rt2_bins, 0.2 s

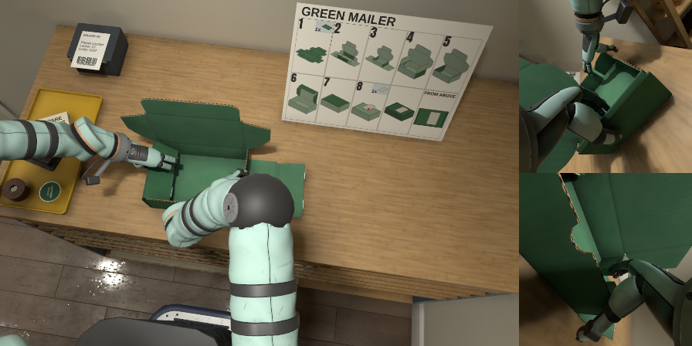R 474 -118 40, 6 -50 -86, 99 -7 11, 81, tips 13 -17 100, 19 97 99, 1 97 101. L 525 84 49, 15 -9 -99, -7 99 -10, 38, tips 13 -15 105, 18 -65 105, 3 -65 105. Base. Camera 214 -200 950, 34 5 -94, 14 -99 0

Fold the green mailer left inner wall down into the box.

0 128 128 128 128 128 128 0 128 128 128 128 128 128 128 128 128 130 130 126 136 128 127 193 128 127 128 128 129 128 128 128 128 128 128 128
